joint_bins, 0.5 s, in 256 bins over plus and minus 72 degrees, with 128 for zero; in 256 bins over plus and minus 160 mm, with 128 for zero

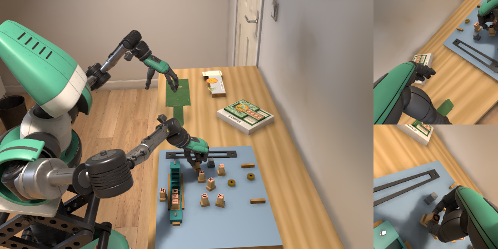R joints 127 26 -113 104 74 -51 64, 557 23 76, 0 1 -100, 91 40 0, 4, tips 15 34 124, 16 63 125, 6 43 69, -9 40 61, -21 39 56. L joints 41 74 13 127 86 -97 22, 435 316 230, 1 0 -100, -97 25 0, 96, tips 15 12 123, 21 -106 124, 4 -106 125, -13 -107 122, -28 -104 102. Torso joints 152. Base. Camera 511 -934 899, 2 83 -56, 100 -4 -3

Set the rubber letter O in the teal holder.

119 145 140 132 171 139 31 0 128 128 128 128 128 128 128 128 125 128 128 126 128 129 126 128 128 128 128 128 128 128 255 128 128 128 128 128 128 128 128 128 128 128 128 128 128 128 128 128 128 128
